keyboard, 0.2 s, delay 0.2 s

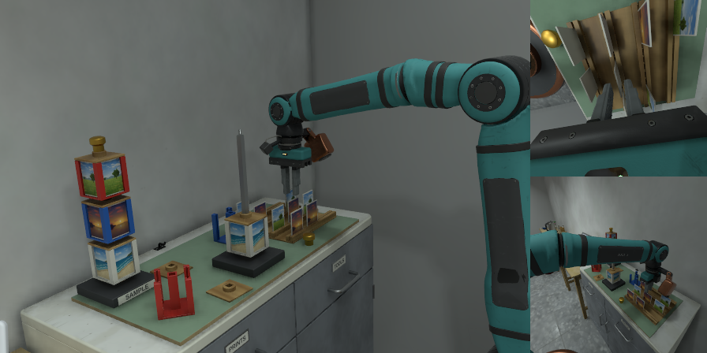R 49 405 1360, -1 100 -1, -80 0 59, 20. Camera 520, -1 26 97, 100 6 0

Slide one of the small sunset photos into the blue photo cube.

-
